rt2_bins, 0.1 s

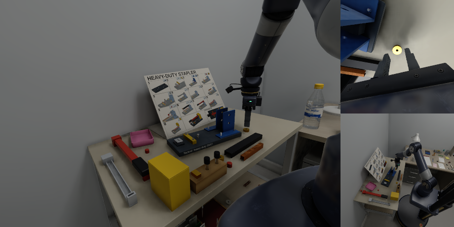R 514 -249 44, 1 0 -100, 70 -71 0, 38. Camera 24 268 318, 90 -31 -31, -35 -93 -8

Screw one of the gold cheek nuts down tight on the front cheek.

0 128 129 122 128 128 128 168
